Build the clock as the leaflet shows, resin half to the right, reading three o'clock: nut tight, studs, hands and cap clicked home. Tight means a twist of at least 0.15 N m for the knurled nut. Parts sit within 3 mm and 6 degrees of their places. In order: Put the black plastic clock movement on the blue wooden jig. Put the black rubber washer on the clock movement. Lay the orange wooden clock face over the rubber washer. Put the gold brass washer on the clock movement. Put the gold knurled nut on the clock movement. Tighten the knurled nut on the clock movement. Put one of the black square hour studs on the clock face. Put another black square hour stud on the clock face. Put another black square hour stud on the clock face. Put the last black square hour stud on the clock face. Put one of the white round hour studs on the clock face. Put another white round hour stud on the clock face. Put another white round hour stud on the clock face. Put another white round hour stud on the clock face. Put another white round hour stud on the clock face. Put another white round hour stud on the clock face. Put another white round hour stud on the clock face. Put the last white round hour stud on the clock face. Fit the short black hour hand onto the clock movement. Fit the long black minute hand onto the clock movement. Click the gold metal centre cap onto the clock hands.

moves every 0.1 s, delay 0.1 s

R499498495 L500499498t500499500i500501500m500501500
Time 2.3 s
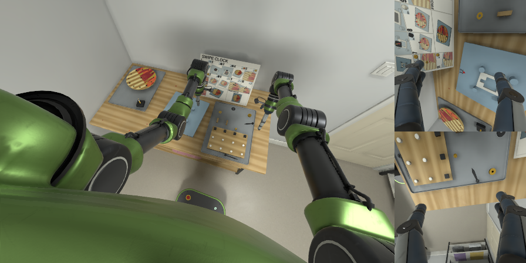C563 R594688370500600500534500594126t500425646i512574647m488574647e578601308 L506687415516588545470548417126t500575645i512426647m488426647e472631323

L494498491502499499500t500491500i500509500m500509500
L484496479506497498500t500488500i500512500m500512500
L471493462511495497500t500489500i500511500m500511500
R498497495 L460490447515493496500t500489500i500511500m500511500
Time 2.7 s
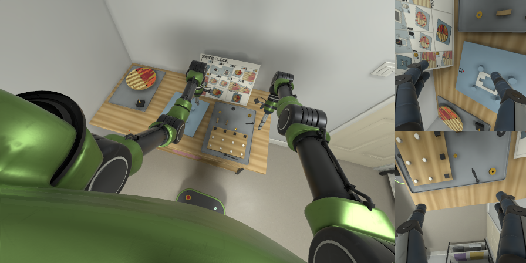C563 R594688369500600500534500594126t500425646i512574647m488574647e578600308 L503687412516586548472550418113t500566646i512436647m488436647e471633320

L452488437516492495500t500489500i500511500m500511500
L448487431516491496500t500489500i500511500m500511500
L446486430514491496500t500489500i500511500m500511500
L447487430511490498500t500489500i500511500m500511500
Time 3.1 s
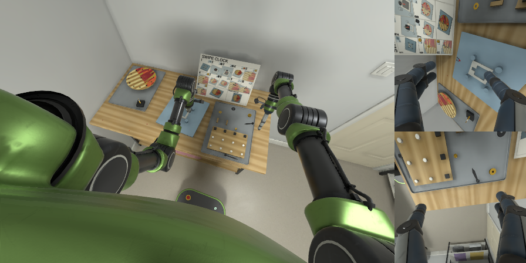C563 R594688370500600500534500594126t500425646i512574647m488574647e578600308 L490683395516577562481564426088t500553646i512448647m488448647e461649296

L446486431509490498500t500489500i500511500m500511500
L447486431507490499500t500489500i500511500m500511500
L447486432505490499500t500496500i500503500m500503500
L448486432504490500500t500485497i500512498m500512498
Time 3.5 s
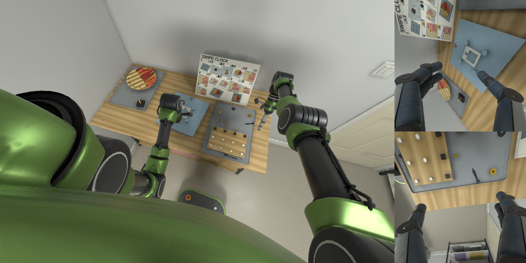C563 R594688370500600500534500594126t500425646i512574647m488574647e578600309 L473679374511570571490572431063t500540646i512461647m488461647e452655270

L451487437503491500500t500496499i500503499m500503499
L457489444502492500500t500486497i500512498m500512498
L466491455502494500500t500504501i500498501m500498501
L475494467501495500500t500505501
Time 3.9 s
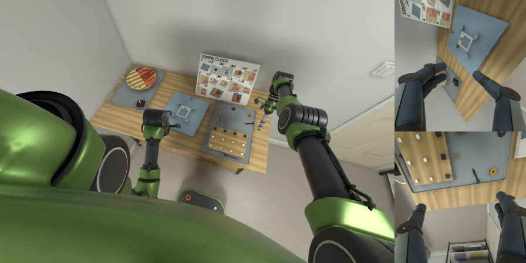C563 R594687370500600500534500594126t500425646i512574647m488574647e578600309 L458675356505568574497574433044t500530644i512469645m488469645e450654247

L484496479
hold
L496499495500499501500
hold
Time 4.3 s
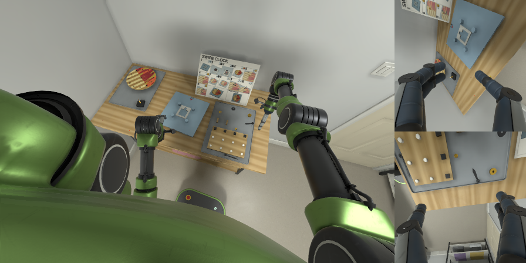C563 R594688370500600500534500594126t500425646i512574647m488574647e578599309 L453674350502567574499574433055t500537645i512465647m488465647e451652238

L499499498
L500499498
hold
B502502502
B506508506
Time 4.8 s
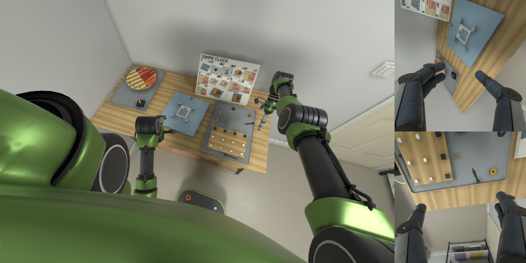C563 R594687370500600500534500594126t500425646i512574647m488574647e578599309 L453674349501567574498574433055t500537645i512465647m488465647e451651238

B512516511
B519524517
B525532523
B529540529
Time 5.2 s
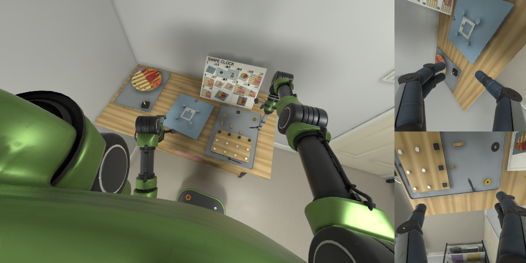C563 R593687371500600500534500594126t500425646i512574647m488574647e579599309 L452674350501567574498574433055t500537645i512465647m488465647e450652239

B533546533
B537550536
B540553538
B541556540
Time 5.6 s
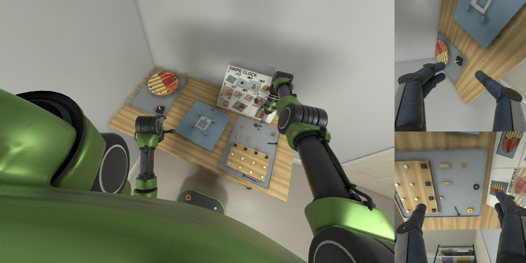C563 R594688370500600500534500594126t500425646i512574647m488574647e581599305 L453674349501567574498574433055t500537645i512465647m488465647e452651235

B542558542
B542558542
B541557541
B539554539
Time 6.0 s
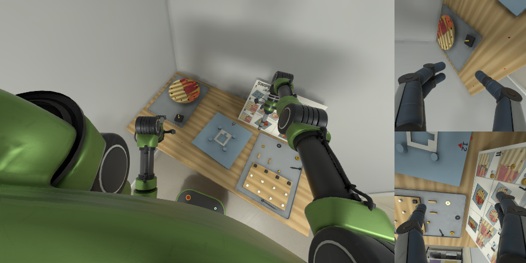C563 R594688370500600500534500594126t500425646i512574647m488574647e581599304 L453674349501567574498574433055t500537645i512465647m488465647e452651235

B537550536
B534545532
B529539528
B524532524
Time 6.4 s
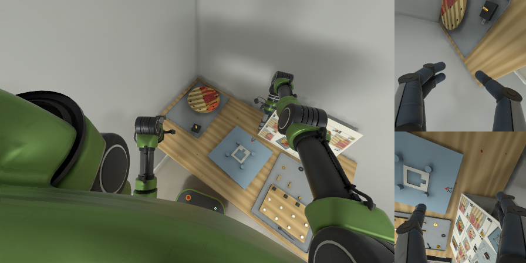C563 R594688369500600499534501594126t500425646i512574647m488574647e581599305 L453674348501567574499574433055t500537645i512465647m488465647e453651234

B518524518
B513516512
B506508506
hold
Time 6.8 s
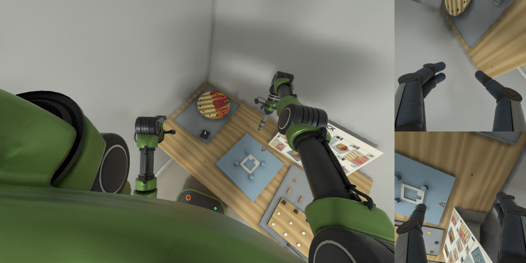C563 R595688369500600499534501594126t500425646i512574647m488574647e580600307 L454674348502567574499574433055t500537645i512465647m488465647e452651235

hold
hold
hold
hold
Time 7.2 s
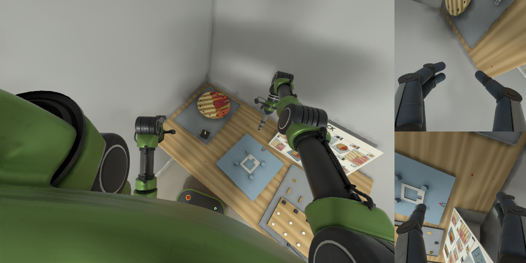C563 R594687370500600500534500594126t500425646i512574647m488574647e578600310 L453674349501567574498574433055t500537645i512465647m488465647e450651238

hold
hold
hold
hold
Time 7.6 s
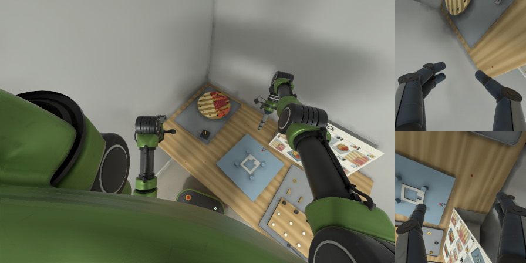C563 R594688370500600500534500594126t500425646i512574647m488574647e579599308 L453674349501567574498574433055t500537645i512465647m488465647e451651237

hold
hold
hold
hold
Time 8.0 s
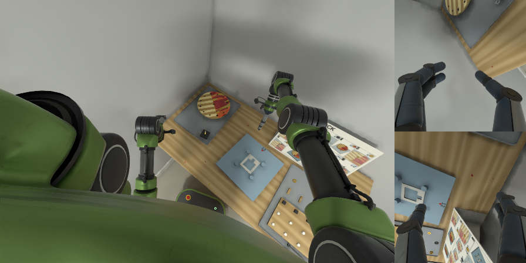C563 R594688370500600500534500594126t500425646i512574647m488574647e578599309 L453674349501567574498574433055t500537645i512465647m488465647e450651238

R501499505504500498500t500506500i500494500m500494500
R503499512509500497500t500512500i500488500m500488500
R506499520515500495500i500489500m500489500
R505500524518501494500t500511499i500490499m500490499
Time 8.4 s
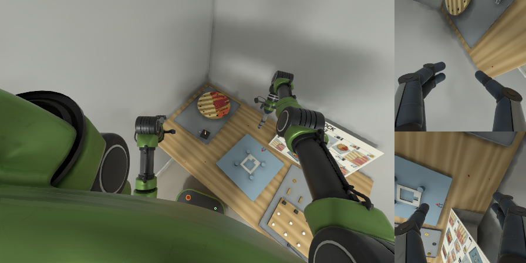C563 R595688372502600504534495594115t500433646i512565647m488565647e578602308 L453674349501567574498574433055t500537645i512465647m488465647e451651237

R493504521516507494500t500511500i500489500m500489500
R476509515511515495500t500511500i500489500m500489500
R455517510507526496500t500503500i500498500m500498500
R439523507505534497500t500513500i500490500m500490500
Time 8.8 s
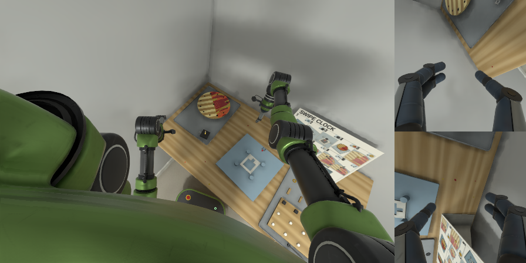C563 R592689379509598519541479589090t500446646i512553647m488553647e575613302 L453674349501567574498574433055t500537645i512465647m488465647e450651238

R428527505503540498500t500504500i500496500m500496500
R423528502501543501500t500504500
R422527495497545506500t500508500i500493500m500493500
R422525487495545511500t500499500i500499500m500499500
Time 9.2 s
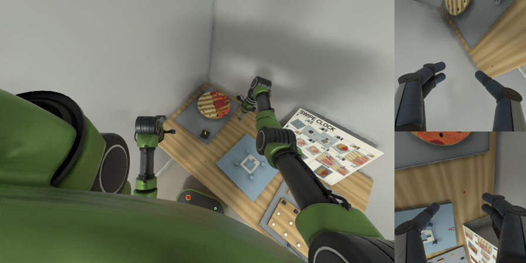C563 R572697381519597516573475564079t500452646i512548647m488548647e565619300 L453674349501567574498574433055t500537645i512465647m488465647e451651238

R423523481494545513500
R424521476495545514500i500503500m500503500
R424520473497545512500
R423520471499545510500
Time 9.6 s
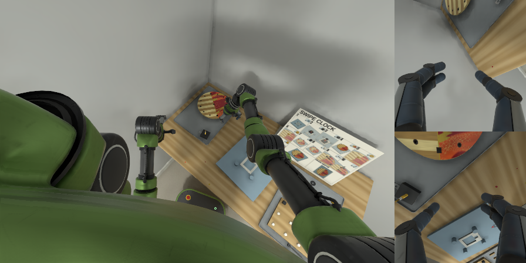C563 R548705376511599503596488524078t500451646i512547647m488547647e558624296 L453674349501567574498574433055t500537645i512465647m488465647e451651237

R424521472500544508500
R427524474501543507500
R437528479502540506500
R449531484502534505500
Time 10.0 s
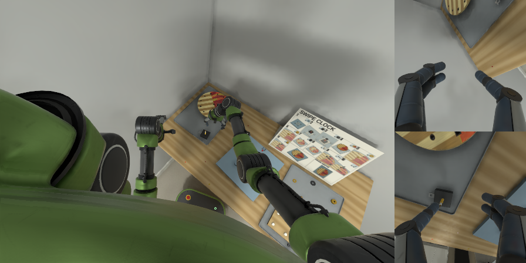C563 R525712369504600499597496478080t500451646i512548647m488548647e550636283 L453674349501567574499574433055t500537645i512465647m488465647e451651238

R466531490502524503500
R481527494501515502500
R492519497
hold
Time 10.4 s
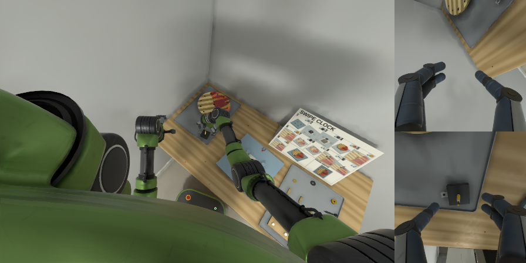C563 R514721366501600499588499453080t500451646i512548647m488548647e546640276 L453674349501567574499574433055t500537645i512465647m488465647e451651238

hold
hold
R500499498501500500500
hold
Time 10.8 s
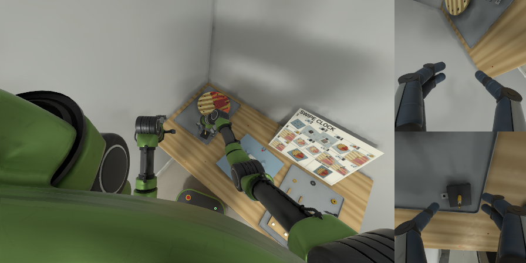C563 R513723365500600499588499452080t500451646i512548647m488548647e545640277 L453674349501567574498574433055t500537645i512465647m488465647e451651238

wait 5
R501499498
hold
hold
hold
hold
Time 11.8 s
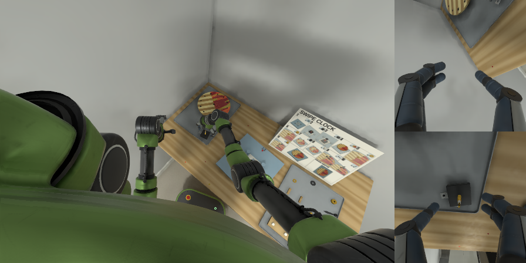C563 R513723365500600500588500452080t500451646i512548647m488548647e545640276 L453674349501567574498574433055t500537645i512465647m488465647e451651238

R500508500500499501500
R500517501500498501500
R501524501
R501524501
R501520500
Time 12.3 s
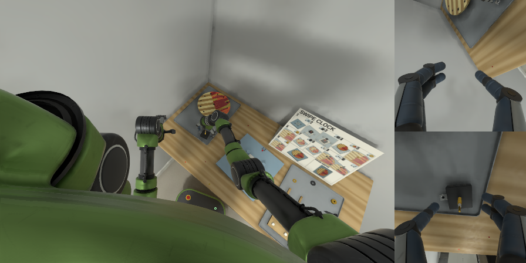C563 R513727366500600500588500453080t500451646i512548647m488548647e545638279 L453674349501567574498574433055t500537645i512465647m488465647e451651238

R501515499
R501509498
hold
hold
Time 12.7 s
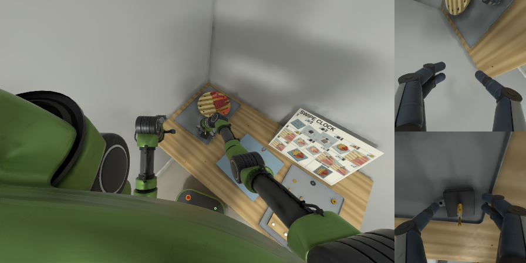C563 R513733366499600500588500453080t500451646i512548647m488548647e544635283 L453674349501567574498574433055t500537645i512465647m488465647e451651238

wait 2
Rt500503500i500496500m500496500
R500500499t500504500
Ri500496500m500496500
Rt500504500i500495500m500495500
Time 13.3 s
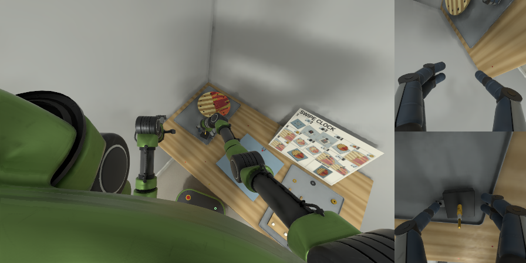C563 R513733366500600500588500453075t500453646i512545647m488545647e544635283 L453674349501567574498574433055t500537645i512465647m488465647e451651238

Rt500504500i500495500m500495500
Rt500504500i500495500m500495500
Rt500505500i500495500m500495500
Rt500505500i500495500m500495500
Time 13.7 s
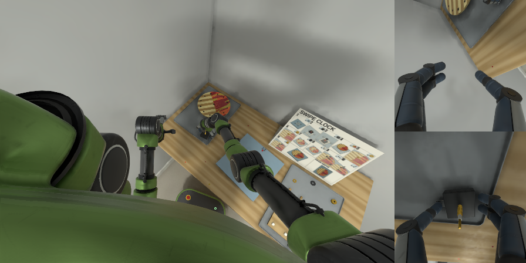C563 R513733366500600500588500453066t500457646i512540647m488540647e544635284 L453674349501567574498574433055t500537645i512465647m488465647e451651238

Rt500505500i500495500m500495500
Rt500505500i500495500m500495500
Rt500505500i500495500m500495500
Rt500505500i500495500m500495500
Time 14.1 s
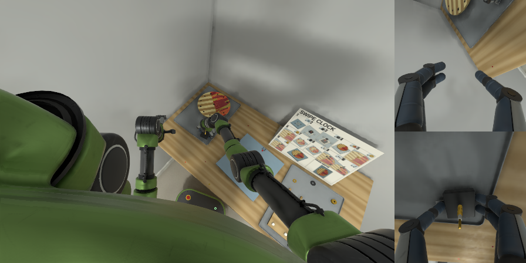C563 R513733366500600500588500453054t500463646i512535647m488535647e544635284 L453674349501567574498574433055t500537645i512465647m488465647e451651238

Rt500503499i500498499m500498499
Rt500510498i500493499m500493499
Rt500516496i500488497m500488497
Rt500517496i500487497m500487497
Rt500517496i500485497m500486497
Ri500486497
hold
